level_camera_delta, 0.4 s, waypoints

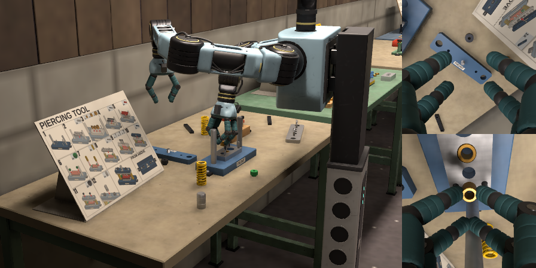R 59 572 1734, -15 97 -19, 80 0 -61, 9, tips 19 -12 130, 19 13 130, -19 5 127, -19 -5 127. L -129 420 1739, 1 100 0, -99 1 -14, 34, tips 19 25 131, 19 -25 131, -19 -25 131, -19 25 131. Base. Camera 665, 0 30 95, 100 1 0

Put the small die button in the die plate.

R499506500500500500491t500515493i500475487m500484491r500516491 L500500500500500500501t500500500i500500500m500500500r500500500 B500500500
